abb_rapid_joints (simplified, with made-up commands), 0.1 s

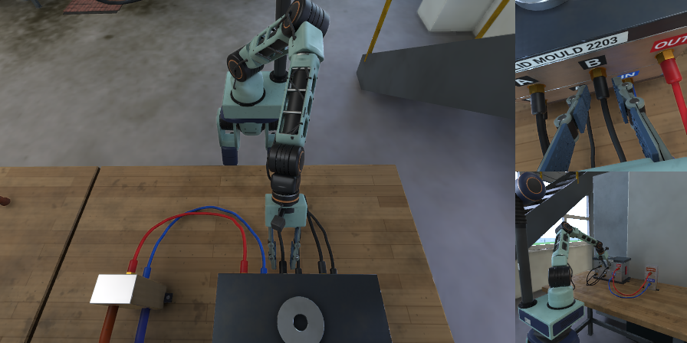R joints -47 44 -52 88 50 31 -23, 721 131 179, 59 1 -81, 3 -100 1, 36. Torso joints 427. Base. Camera 873 88 865, -53 -4 -85, -3 100 -3
MoveAbsJ [-47.4,43.6,-51.5,88.4,50.3,31.4,-23.0], v10, fine, tool0;
g_MoveTo 36.2;
Set_torso [427.3];
Set_base [0.0,0.0,0.0];

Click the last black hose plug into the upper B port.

MoveAbsJ [-51.4,40.8,-55.7,90.7,49.0,33.3,-22.2], v200, fine, tool0;
Set_base [0.2,0.0,0.0];
